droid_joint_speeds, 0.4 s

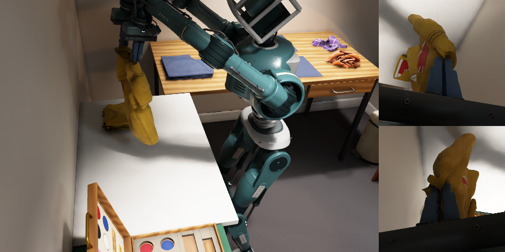R joints 128 18 -101 61 115 -97 -60, 549 -113 517, 22 6 -97, -95 -22 -23, 6. L joints 129 3 -100 56 115 -101 -26, 517 19 517, 20 7 -98, 95 22 21, 2. Torso joints 461. Base. Camera 591 1126 1100, -19 -76 -63, -98 22 4

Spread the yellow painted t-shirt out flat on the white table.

[0.00, 0.01, 0.00, 0.00, 0.00, 0.00, 0.00, 0.95, 0.00, -0.01, 0.00, -0.01, 0.00, 0.00, 0.00, 0.97, 0.000, 0.000, 0.000, 0.000]
